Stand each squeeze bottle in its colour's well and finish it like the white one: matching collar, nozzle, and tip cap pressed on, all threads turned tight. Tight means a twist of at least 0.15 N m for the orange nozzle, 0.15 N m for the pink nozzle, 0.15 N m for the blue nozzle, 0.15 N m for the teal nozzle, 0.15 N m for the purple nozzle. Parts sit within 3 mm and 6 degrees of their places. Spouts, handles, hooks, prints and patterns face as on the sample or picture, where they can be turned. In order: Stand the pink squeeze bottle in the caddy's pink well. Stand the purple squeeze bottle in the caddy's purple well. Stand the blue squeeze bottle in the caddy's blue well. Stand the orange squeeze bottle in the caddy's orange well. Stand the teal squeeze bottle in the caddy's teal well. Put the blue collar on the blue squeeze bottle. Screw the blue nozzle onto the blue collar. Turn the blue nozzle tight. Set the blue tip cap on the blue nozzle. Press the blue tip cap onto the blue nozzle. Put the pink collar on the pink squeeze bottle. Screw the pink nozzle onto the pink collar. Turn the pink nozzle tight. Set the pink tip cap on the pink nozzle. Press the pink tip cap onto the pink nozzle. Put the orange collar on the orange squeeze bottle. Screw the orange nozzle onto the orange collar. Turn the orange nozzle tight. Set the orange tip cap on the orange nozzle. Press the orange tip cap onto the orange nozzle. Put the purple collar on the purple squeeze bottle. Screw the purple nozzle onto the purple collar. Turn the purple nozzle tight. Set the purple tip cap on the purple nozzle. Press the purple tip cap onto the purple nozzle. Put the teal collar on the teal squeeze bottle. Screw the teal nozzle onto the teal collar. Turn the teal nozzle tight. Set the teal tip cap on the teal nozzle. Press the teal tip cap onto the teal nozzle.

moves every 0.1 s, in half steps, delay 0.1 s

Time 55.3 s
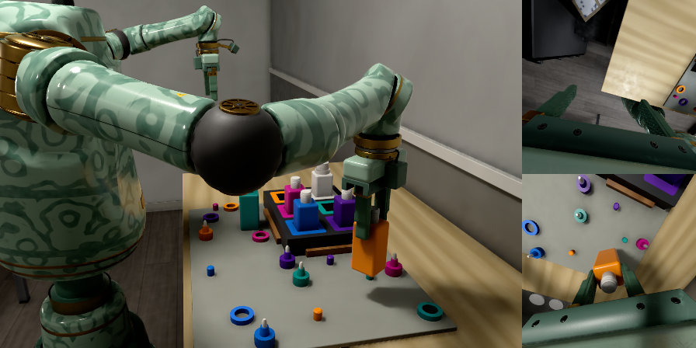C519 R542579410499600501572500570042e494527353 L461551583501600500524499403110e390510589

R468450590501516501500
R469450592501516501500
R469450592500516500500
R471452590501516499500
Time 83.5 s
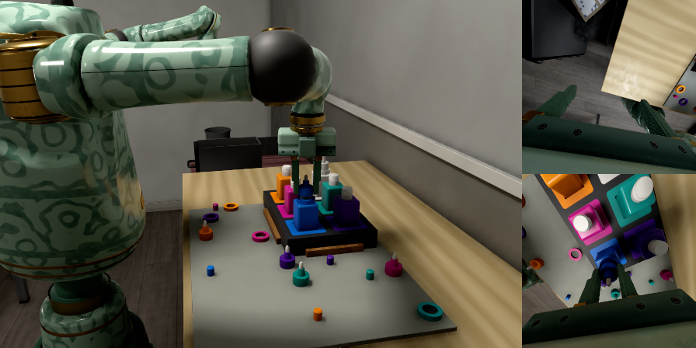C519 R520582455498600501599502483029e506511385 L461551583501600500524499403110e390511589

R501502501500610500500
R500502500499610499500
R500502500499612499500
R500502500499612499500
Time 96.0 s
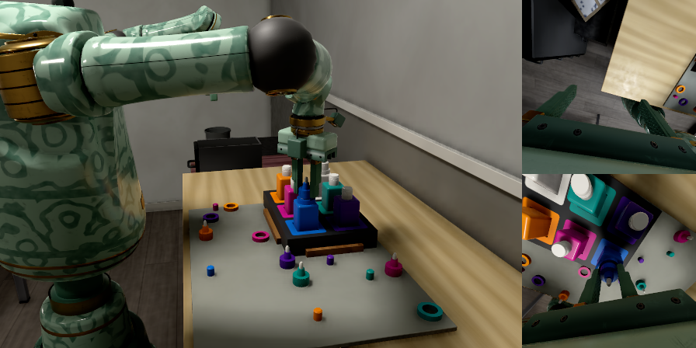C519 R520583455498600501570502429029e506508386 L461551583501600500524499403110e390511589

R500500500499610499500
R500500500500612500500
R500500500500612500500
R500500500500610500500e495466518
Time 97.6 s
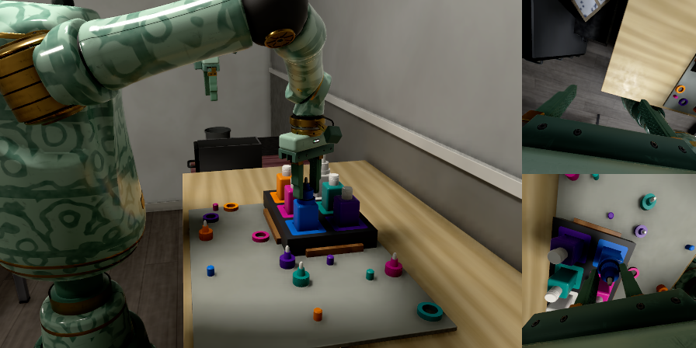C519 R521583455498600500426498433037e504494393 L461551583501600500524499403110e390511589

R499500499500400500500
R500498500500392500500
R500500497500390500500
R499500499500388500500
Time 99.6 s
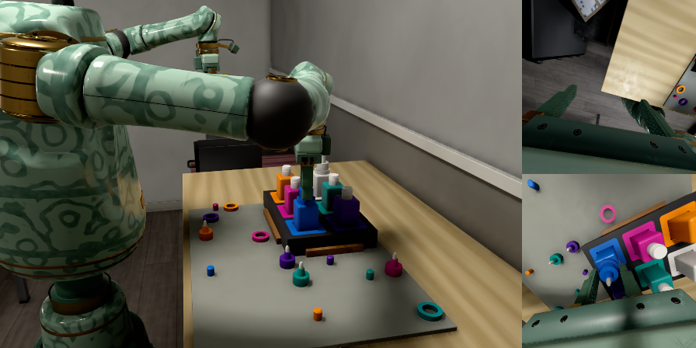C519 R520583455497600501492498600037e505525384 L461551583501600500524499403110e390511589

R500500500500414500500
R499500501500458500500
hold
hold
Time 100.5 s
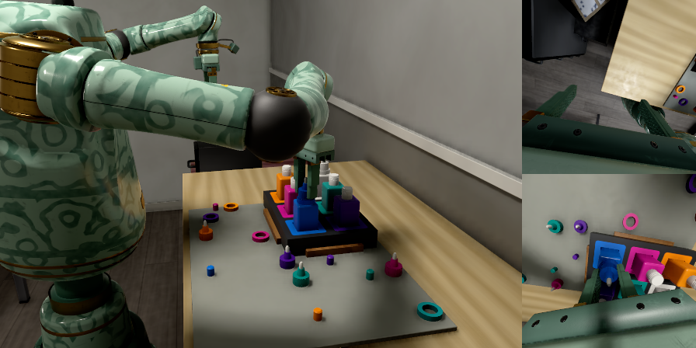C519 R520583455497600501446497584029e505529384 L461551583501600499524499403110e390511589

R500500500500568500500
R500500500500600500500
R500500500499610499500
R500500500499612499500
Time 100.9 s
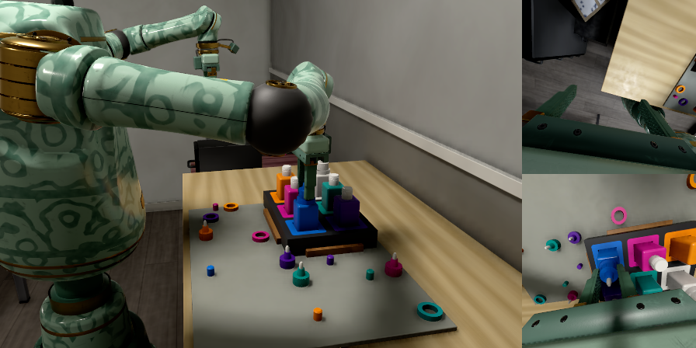C519 R520583455497600501486498599029e505526384 L461551583501600500524499403110e390510589

R500500500500612500500
R500500500500612500500
R500500500500612500500
R500500500500610500500
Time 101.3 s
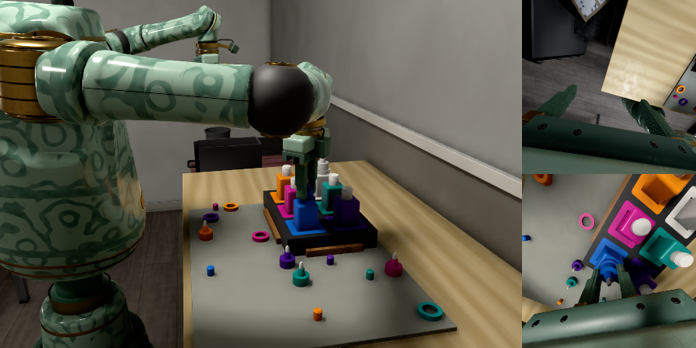C519 R520583455498600501564501577029e506520384 L461551582501600500524499403110e390511589

R500500500500610500500
R500500500500612500500
R500500500500612500500
R500500500500612500500e500466506
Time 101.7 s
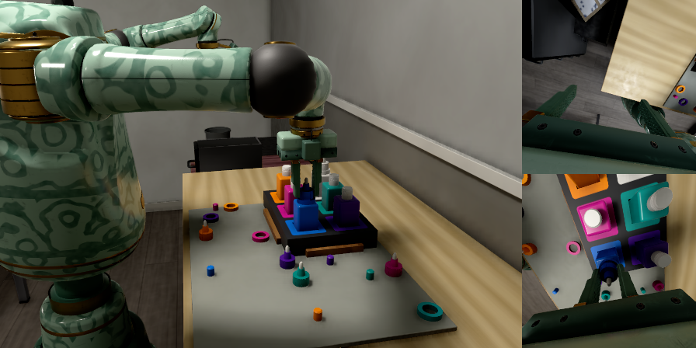C519 R520583455498600501600502504029e506514385 L461551583501600500524499403110e390511589

R500500500500610500500
R500500500500610500500
R500500500500612500500
R500500500500612500500
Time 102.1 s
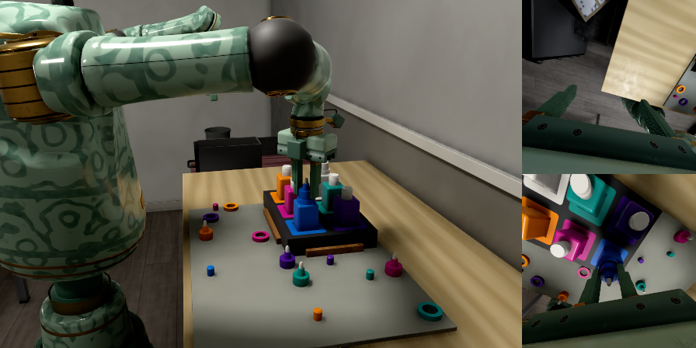C519 R520584455498600500570502429029e506507386 L461551583501600500524499403110e390511589

R500500500500612500500
R500500500500612500500
R500500500501612499500
R500500500501612499500
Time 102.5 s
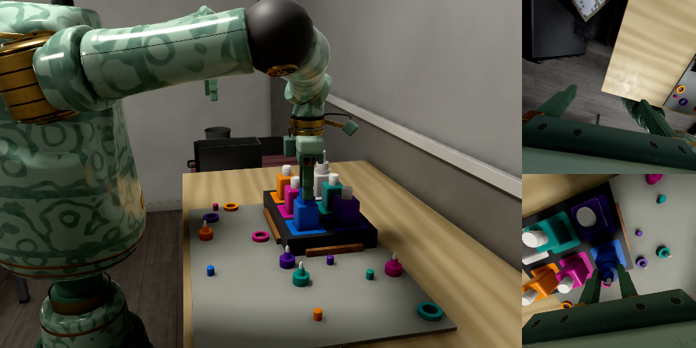C519 R520584455498600500495500400029e505501389 L461551583501600500524499403110e390511589

R499500501500610500500e490464519
R500500503500588500500
R500498503500546500500
hold
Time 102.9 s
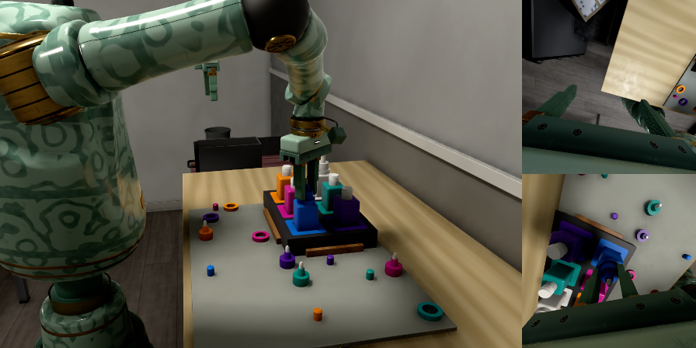C519 R520584455498600500428498431030e504494392 L461551582501600500524499403110e390511589

R500498500
hold
R500498500500500500512
hold
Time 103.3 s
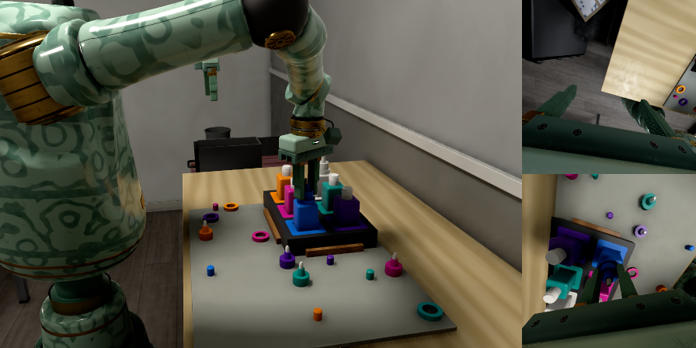C519 R520584455498600500424498435029e504494393 L461551583501600500524499403110e390511589

hold
hold
R500486500500492500500
R499460499500478500500
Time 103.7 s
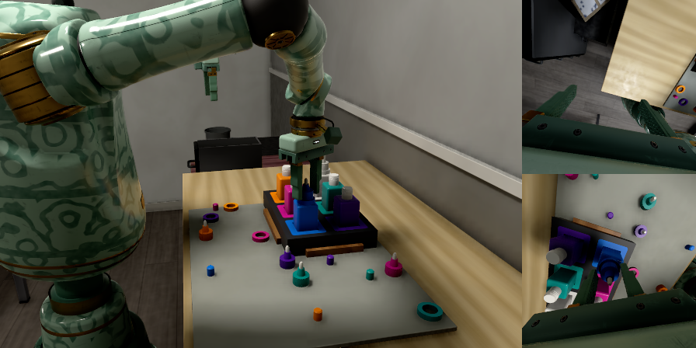C519 R520584455497600500424498435041e504494393 L461551583501600500524499403110e390511589

R484442491500468500500
R457442476500464500500
R437468460500464500489
R425506452500464500500
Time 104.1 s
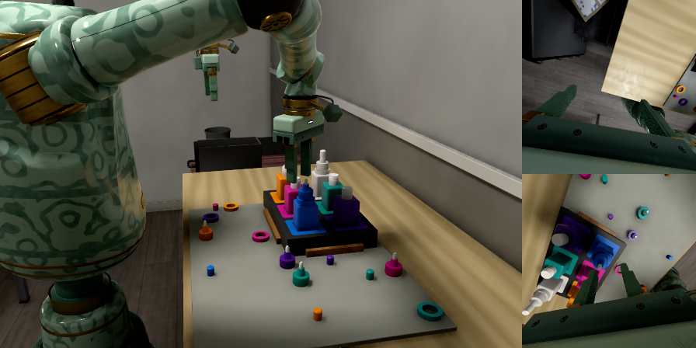C519 R515572452498600500442499419041e502489387 L461551583501600499524499403110e390511589

R421538450500464500500
R422554452499466501500
R423560453499466501500
R423562453499464501500
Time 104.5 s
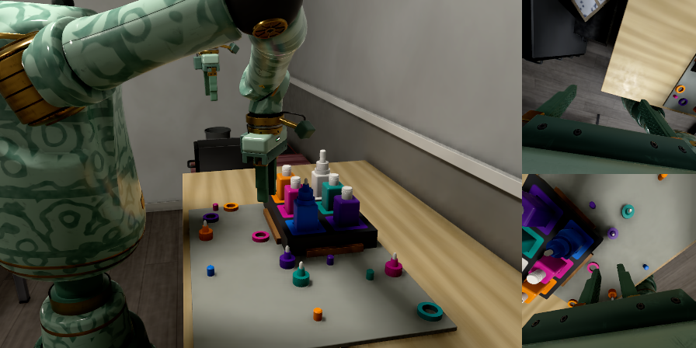C519 R498581441498600500465499406030e501490377 L461551583501600499524499403110e390511589

R423560453499464501500
R423558453500466503500
R429554456501466501500
R438548461500464500500e501562475
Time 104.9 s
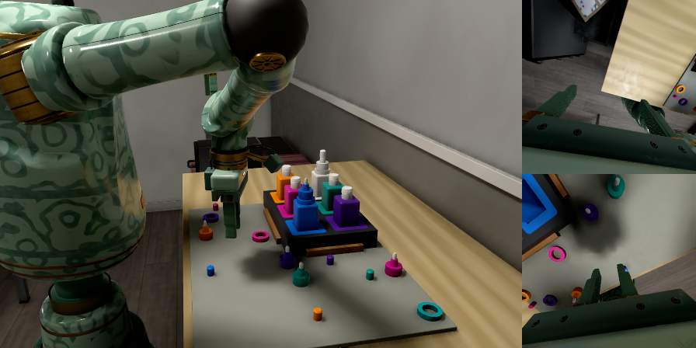C519 R481593431497600500491499400030e502499372 L461551583501600499524499403110e390511589

R455540471500468500500e500560476
R471532483500474500500e499548484
R488522492500482500500e498536491
R496510498e499516496
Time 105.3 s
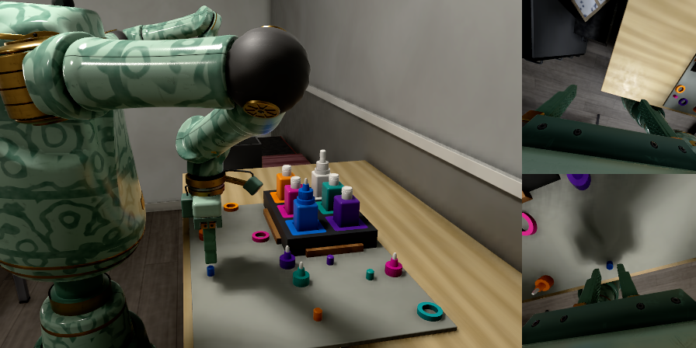C519 R473601425497600500514500401030e502510367 L461551583501600499524499403110e390511589

Re499506501
hold
hold
R499516499
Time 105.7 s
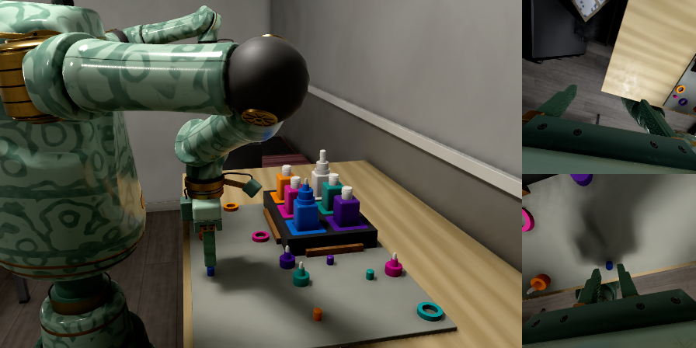C519 R472602425497600500515500401030e502513367 L461551583501600499524499403110e390510589

R497532497
R499530499e499532499
R500520500e496530493
R500512500e495524491
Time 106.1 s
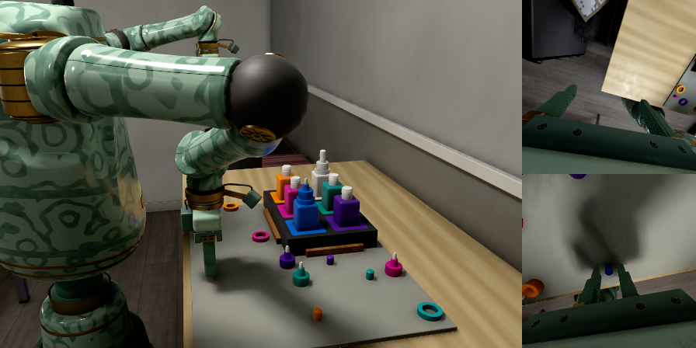C519 R472607425497600500515500401030e502517367 L461551583501600500524499403110e390511589

R499506499500500500470e496516493
Re497508494
hold
R500498500
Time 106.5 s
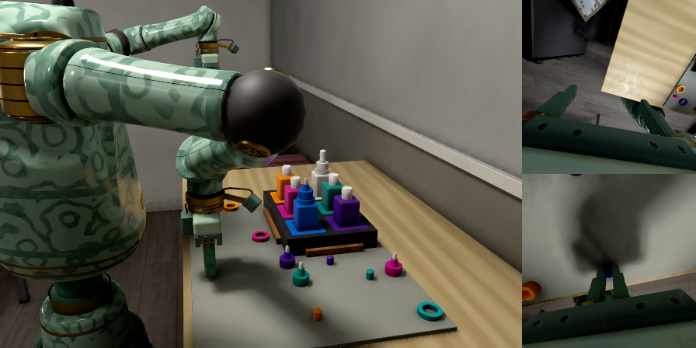C519 R472609425497600500515500401013e501521365 L461551583501600500524499403110e390511589

R500496500
R505476503500494500500
R516456509500484500500
R537442523500472500500
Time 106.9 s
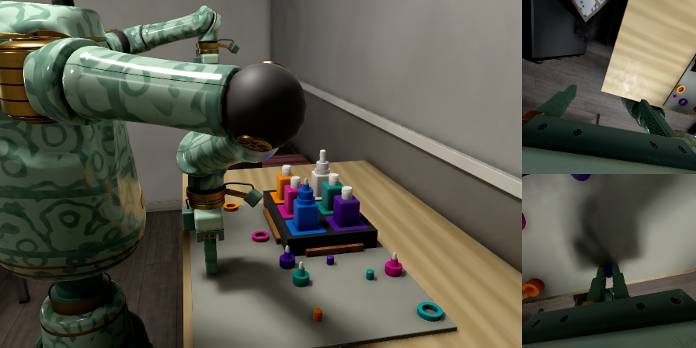C519 R473605426497600500519501402013e501519365 L461551583501600500524499403110e390511589

R557438537500464500500
R568438544499460501500
R571438544500458500500
R571438544500458500500
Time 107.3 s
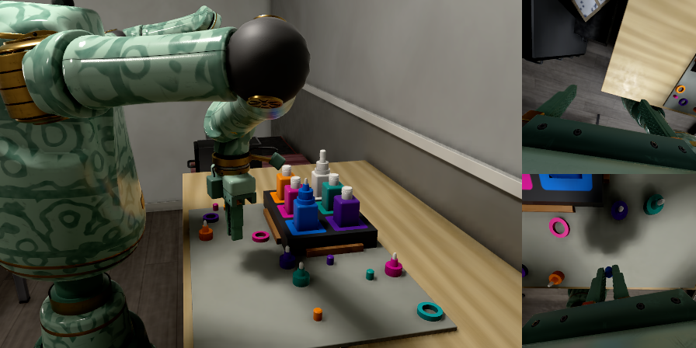C519 R486592434497600500544501410013e502508368 L461551583501600500524499403110e390511589

R571440544500458500500
R571440544500458500500
R571440544500458497500
R571440544500458497500
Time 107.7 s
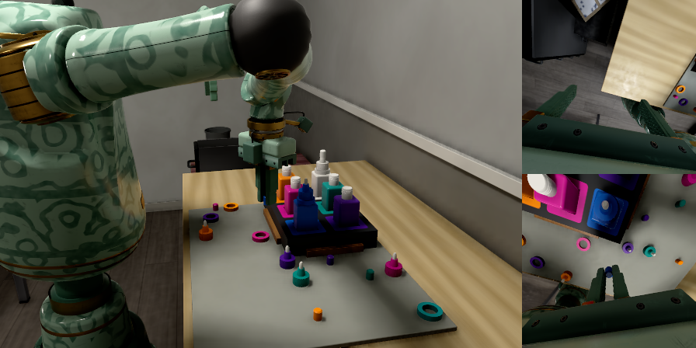C519 R502580443497600500570502428013e503501373 L461551583501600500524499403110e390511589

R570444542501458499500
R563454538500458500500
R553468533500458500500
R536490522501466499500
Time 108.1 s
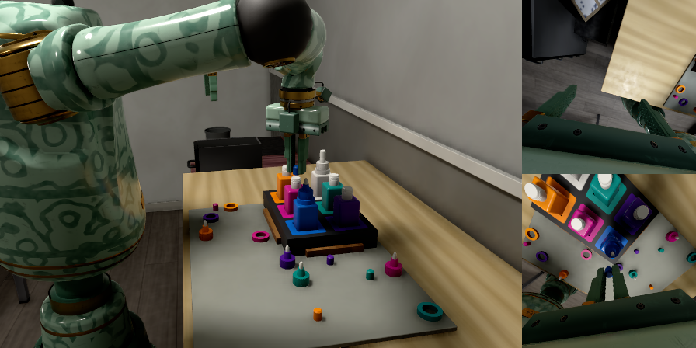C519 R517569453497600500589502454013e504499381 L461551583501600500524499403110e390511589

R519506512500474497500
R508508503500484497500
hold
R499500499
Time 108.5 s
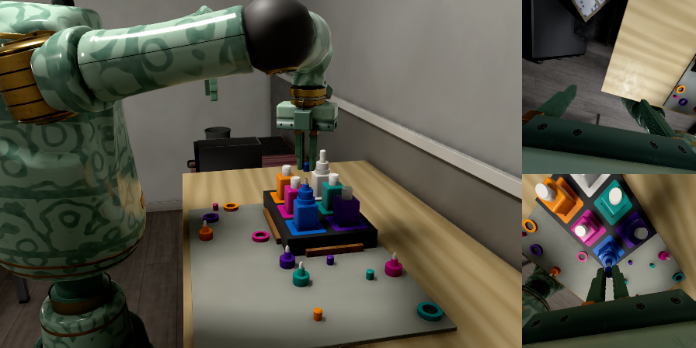C519 R521569455498600500595502469013e505501385 L461551583501600500524499403110e390511589

hold
hold
hold
R499510499
R497518497
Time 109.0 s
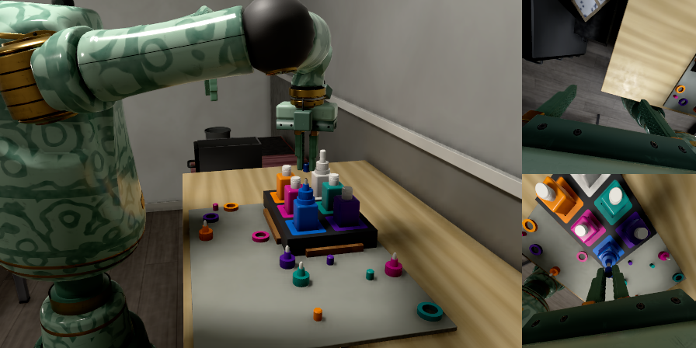C519 R521569455498600500595502469013e505501385 L461551583501600499524499403110e390511589

R497518497501500501500
R499514499
R500516500
R500518500
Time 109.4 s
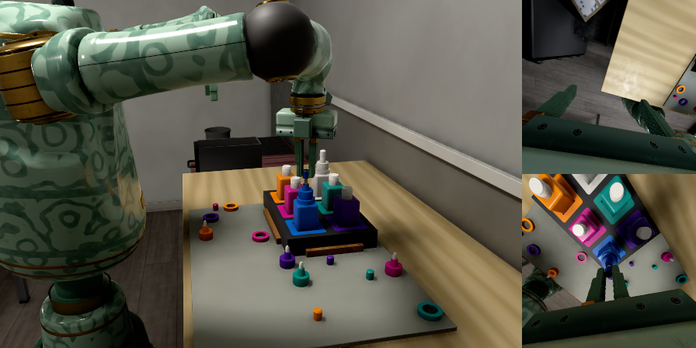C519 R520573455498600501595502469013e505504384 L461551583501600500524499403110e390511589

R500512500
hold
hold
R497500500500500500510
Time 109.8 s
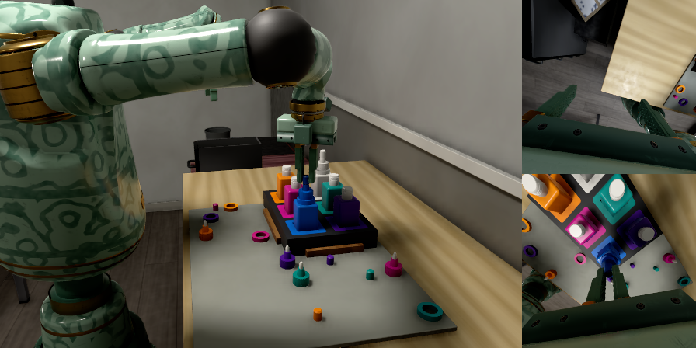C519 R520576455498600501595502469013e505505385 L461551583501600500524499403110e390511589

R500500500500500500507
hold
R499498499
R497496500
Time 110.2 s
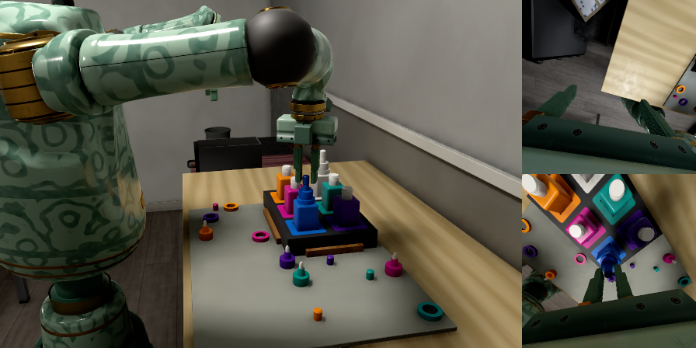C519 R520576455498600501595502469020e506505385 L461551583501600500524499403110e390511589

R499484499
R499472499
R499478499
hold
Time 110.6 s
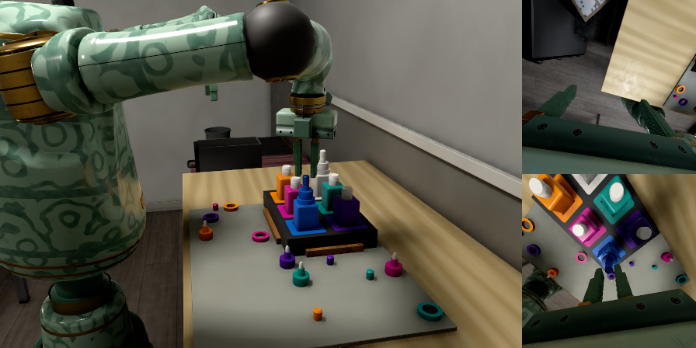C519 R520572455498600501595502469020e505504384 L461551583501600499524499403110e390511589

R500498500
R500498500500502500487
hold
hold
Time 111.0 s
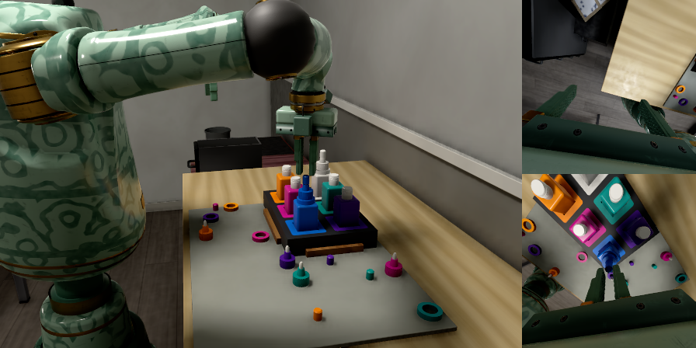C519 R520572455498600501595502468004e505503384 L461551583501600499524499403110e390511589

hold
R500502500
R500510500
R500518500
R499522499
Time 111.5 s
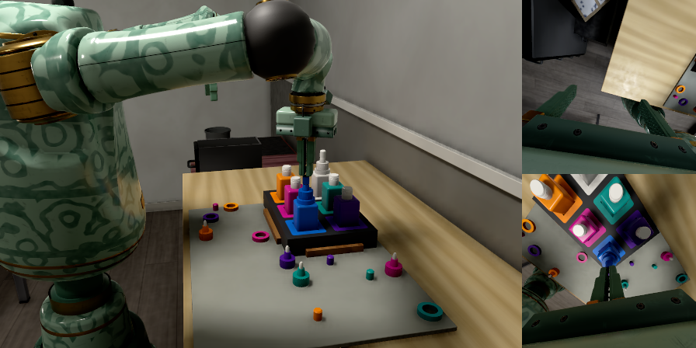C519 R520573455498600501595502468004e505503384 L461551583501600500524499403110e390511589

R499528499
R499530499
R499526499
R499510499
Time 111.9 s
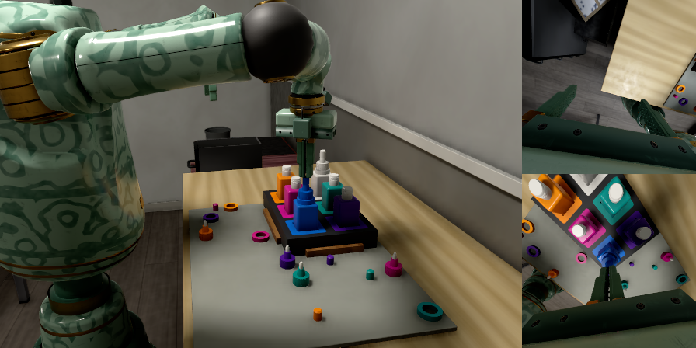C519 R520573455499600501595502468004e505504384 L461551582501600500524499403110e390510589

R499496499499498501517
R499492499
hold
hold
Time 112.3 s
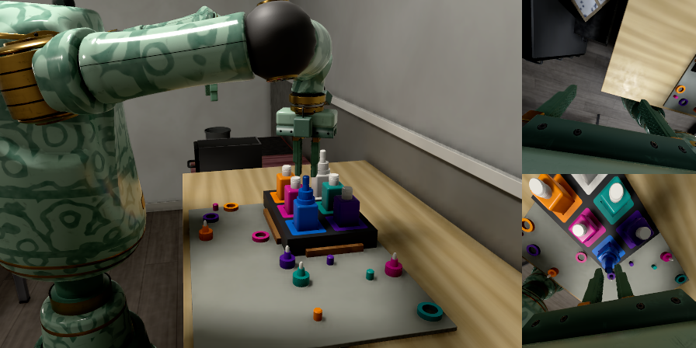C519 R520572455498600501595502469021e505503384 L461551583501600499524499403110e390511589

R500500500
R500512500
R500522500
R500518500
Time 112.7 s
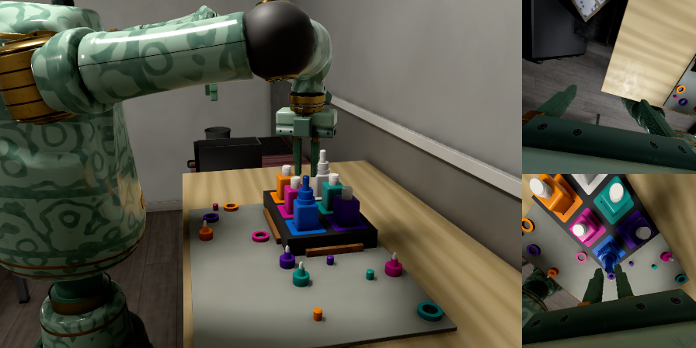C519 R520573455498600501595502469021e505504384 L461551583501600500524499403110e390511589

R500508500
hold
hold
R499500499500500500479
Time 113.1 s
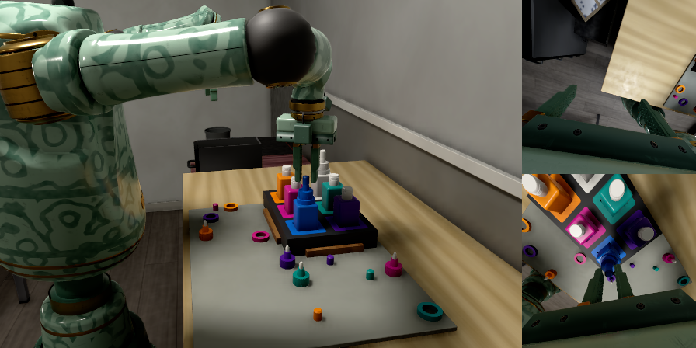C519 R520576455498600501595502469021e505505385 L461551583501600500524499403110e390511589

hold
hold
hold
R499494499
R499486499
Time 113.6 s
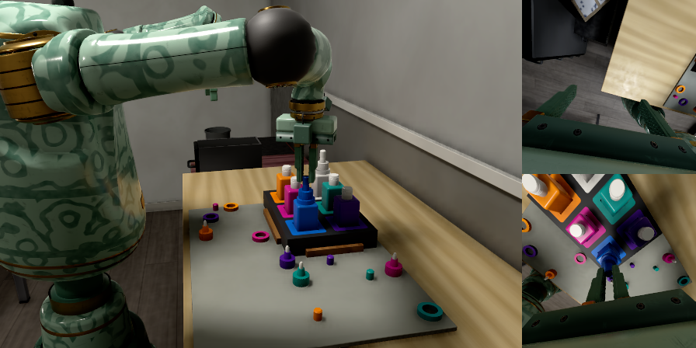C519 R520576455498600501595502469013e505505384 L461551583501600499524499403110e390511589

R500484500
hold
R497494500
R499496499
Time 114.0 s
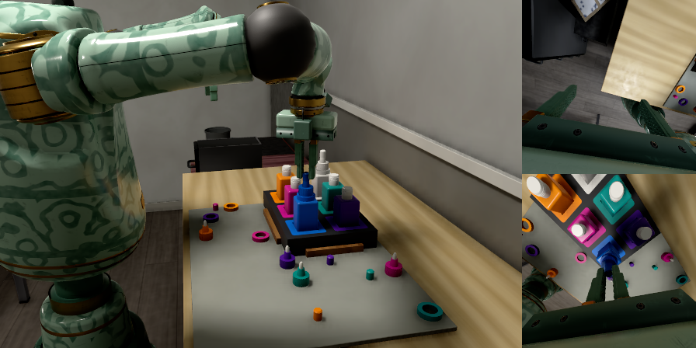C519 R520574455498600501595502469013e505504384 L461551583501600500524499403110e390511589

hold
hold
R500508500
R500514500
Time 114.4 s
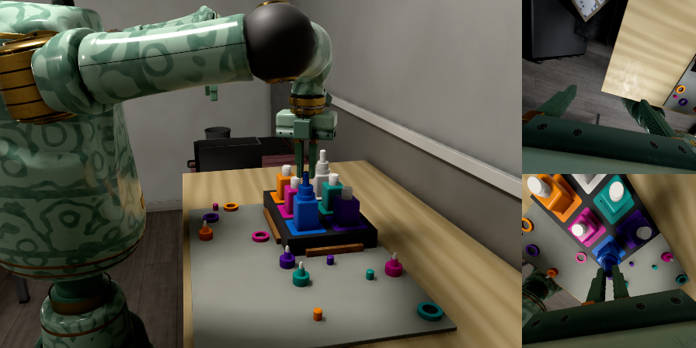C519 R520573455498600501595502469013e505504384 L461551583501600500524499403110e390511589

R500512500
R499506499500500500512
hold
hold
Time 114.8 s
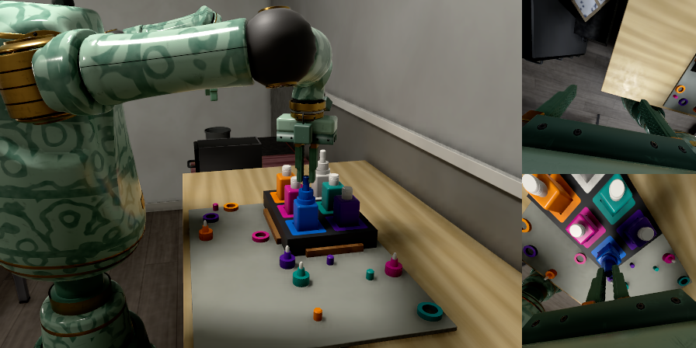C519 R520576455498600501595502469013e505505384 L461551583501600500524499403110e390511589

hold
hold
hold
hold
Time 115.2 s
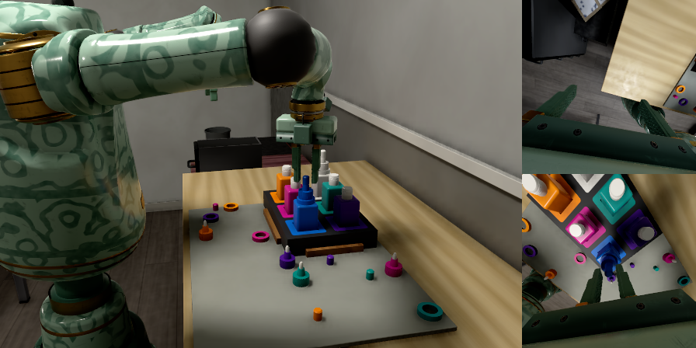C519 R520576455498600501595502469025e505505384 L461551583501600499524499403110e390511589

hold
R499494501500504500500
R491472502500520500500
R480454505500536500529
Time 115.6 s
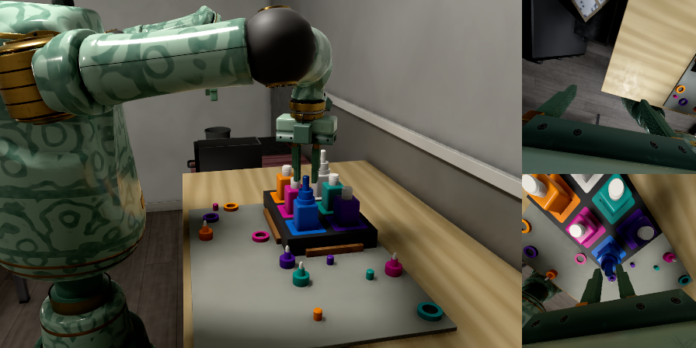C519 R520575455498600501594502466025e505505385 L461551583501600500524499403110e390511589

R450466513500544500500
R421498520500546500500
R425544518500546500500
R445582514500544500500
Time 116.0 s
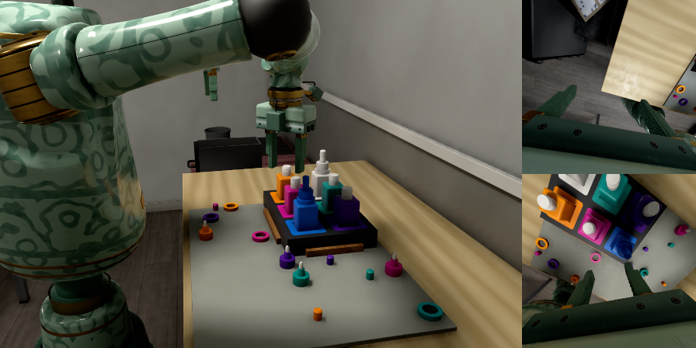C519 R510570457498600501581502441054e504497386 L461551583501600500524499403110e390511589

R461600511500544500500
R465600509501546501500
R467590508501546501500
R473576506500544500500
